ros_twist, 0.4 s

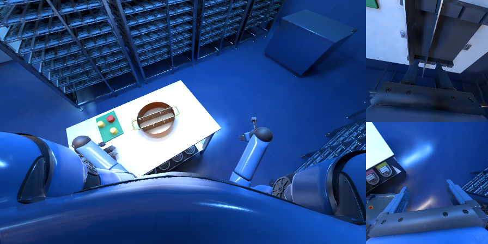R 424 -404 173, 37 -20 -91, 18 -94 29, 94. L 225 601 114, -24 36 -90, -83 -56 0, 42. Base. Camera 96 3 903, 49 3 -87, 5 -100 0

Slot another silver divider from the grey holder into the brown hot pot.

right_twist: {linear: {x: 0.000, y: 0.000, z: 0.000}, angular: {x: 0.00, y: 0.00, z: 0.00}}
right_gripper: {position: 0.094}
left_twist: {linear: {x: 0.003, y: 0.000, z: -0.035}, angular: {x: -0.02, y: 0.00, z: 0.00}}
left_gripper: {position: 0.036}
cmd_vel: {linear: {x: 0.000, y: 0.000}, angular: {z: 0.000}}
